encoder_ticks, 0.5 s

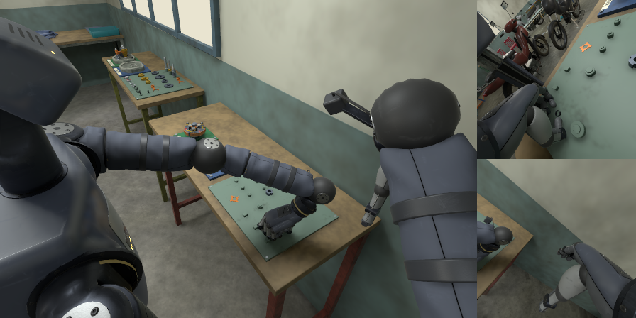R joints 100 60 -62 111 -101 98 -133, 505 -276 356, 0 0 -100, 100 0 0, 96, tips 15 -12 123, 21 106 124, 4 106 125, -13 107 122, -28 104 102. L joints 78 -16 -104 29 103 -110 -165, 513 -21 -3, 0 0 -100, 85 -52 0, 12, tips 18 -27 106, 18 -66 108, 6 -43 74, -10 -41 66, -21 -39 60. Torso joints 702. Base. Camera 131 -389 672, 45 67 -60, 83 -56 0
3184,2729,1339,3310,899,3166,533,96,15,-12,123,21,106,124,4,106,125,-13,107,122,-28,104,102,2931,1864,868,2380,3215,791,173,12,18,-27,106,18,-66,108,6,-43,74,-10,-41,66,-21,-39,60,702,0,0,2048

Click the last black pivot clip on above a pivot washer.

3184,2729,1339,3309,899,3166,532,96,15,-12,123,21,106,124,4,106,125,-13,107,122,-28,104,102,2928,1859,866,2369,3212,792,167,5,17,-32,106,18,-62,107,6,-44,73,-10,-41,66,-21,-39,60,702,0,0,2048
